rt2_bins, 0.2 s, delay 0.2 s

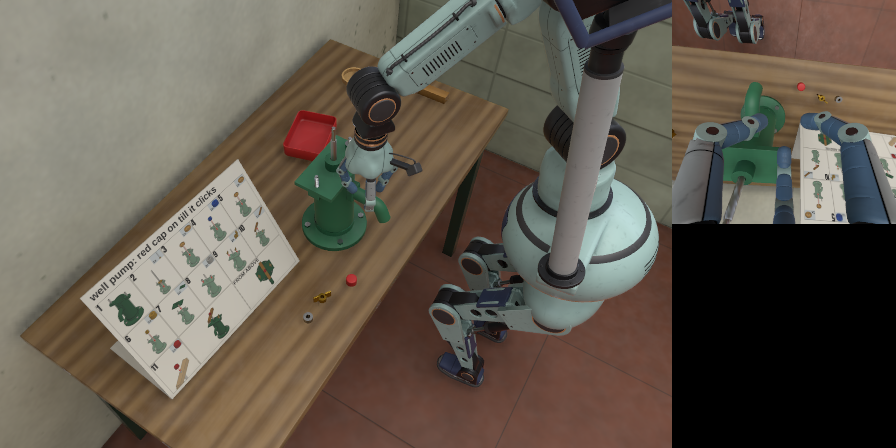R 278 314 985, 0 0 -100, 41 91 0, 44, tips 0 -30 146, 26 15 147, -26 15 146. Base. Camera -79 982 1897, 32 -50 -80, -84 -54 0

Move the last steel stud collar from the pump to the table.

0 145 96 138 127 129 147 176 128 128 128 128 128 128 128 128 128 128 128 128
